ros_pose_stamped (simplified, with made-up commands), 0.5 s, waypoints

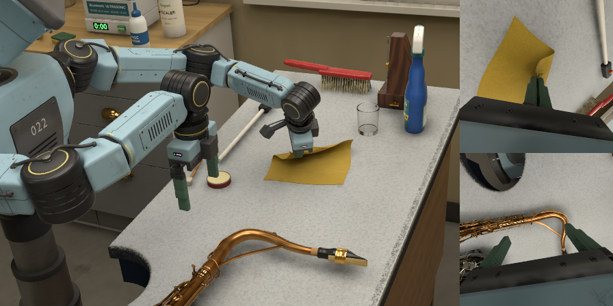R 417 66 214, 0 0 -100, 0 100 0, 110. L 444 508 46, -22 39 -90, -46 77 45, 2. Camera 1033 -916 962, -42 76 -51, 90 43 -10
right_pose: {position: {x: 0.4165, y: 0.0663, z: 0.2136}, orientation: {x: 0.000, y: 1.000, z: 0.000, w: 0.000}}
right_gripper: {position: 0.1100}
left_pose: {position: {x: 0.4444, y: 0.5080, z: 0.0459}, orientation: {x: 0.258, y: -0.939, z: -0.222, w: 0.057}}
left_gripper: {position: 0.0023}

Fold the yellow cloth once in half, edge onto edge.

right_pose: {position: {x: 0.4163, y: 0.0663, z: 0.2136}, orientation: {x: 0.001, y: 1.000, z: 0.000, w: 0.000}}
left_pose: {position: {x: 0.4409, y: 0.4802, z: 0.0414}, orientation: {x: 0.123, y: -0.982, z: -0.145, w: 0.015}}
left_gripper: {position: 0.0036}
